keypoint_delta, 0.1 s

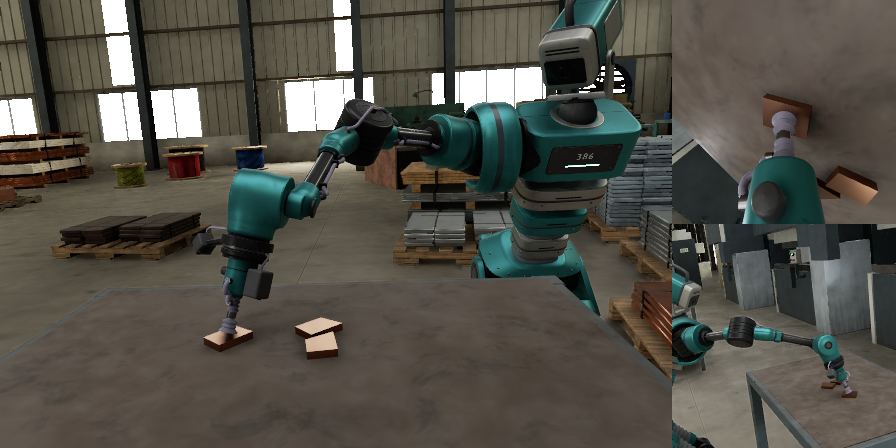R -157 265 617, -26 93 -25, 39 34 86, 0. Camera 1127, -1 20 98, 100 5 0

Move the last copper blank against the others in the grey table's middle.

R496509497500501499500501499
